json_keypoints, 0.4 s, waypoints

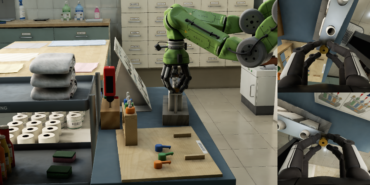R 446 -254 143, 0 0 -100, 43 -90 0, 14, tips 19 -15 147, 18 15 146, -18 15 147, -18 -15 146. L 440 -12 144, 0 0 -100, -95 -32 0, 14, tips 19 15 147, 18 -15 146, -18 -15 147, -18 15 146. Base. Camera 433 1471 519, 9 -96 -26, -100 -9 -1
{"right": {"points": [445.7, -253.7, 263.1, 438.4, -238.5, 143.1, 452.8, -269.0, 143.1], "thumb": [18.9, -14.9, 146.8], "index": [18.4, 14.9, 146.5], "middle": [-18.4, 14.9, 146.9], "ring": [-18.4, -15.2, 146.3]}, "left": {"points": [439.7, -12.8, 263.6, 423.4, -17.9, 143.6, 456.0, -6.9, 143.7], "thumb": [18.6, 15.1, 146.6], "index": [18.4, -15.3, 146.4], "middle": [-18.4, -15.0, 146.8], "ring": [-18.4, 14.9, 146.4]}, "base": [0.0, 0.0, 0.000]}

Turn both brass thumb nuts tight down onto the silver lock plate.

{"right": {"points": [445.7, -252.9, 263.5, 440.8, -242.9, 143.6, 450.2, -263.0, 143.5], "thumb": [18.9, -8.1, 146.8], "index": [18.4, 9.9, 146.5], "middle": [-18.4, 7.7, 146.9], "ring": [-18.4, -11.0, 146.3]}, "left": {"points": [439.7, -12.7, 263.5, 428.9, -15.9, 143.5, 450.6, -8.6, 143.5], "thumb": [18.6, 8.4, 146.6], "index": [18.4, -10.4, 146.4], "middle": [-18.4, -7.7, 146.9], "ring": [-18.4, 9.9, 146.4]}}
